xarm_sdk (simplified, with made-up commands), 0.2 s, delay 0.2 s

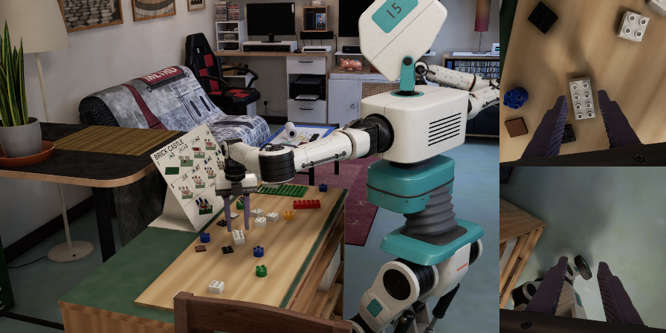R 280 -371 195, 0 0 -100, -63 -78 0, 44. L 349 468 58, 1 0 -100, -53 -85 0, 44. Base. Camera -897 1406 803, 74 -59 -33, -64 -77 -4
right.set_servo_cartesian([279.8, -370.5, 194.8, 179.9, 0.0, -39.0])
right.set_gripper_position(289)
left.set_servo_cartesian([348.6, 467.7, 58.3, -179.9, -0.3, -32.2])
left.set_gripper_position(295)
base.move(0.0, 0.0, 0.0)

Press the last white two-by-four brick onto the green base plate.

right.set_servo_cartesian([279.8, -370.6, 194.8, 179.9, 0.0, -39.0])
left.set_servo_cartesian([347.8, 469.6, 57.4, -179.9, 0.1, -32.0])
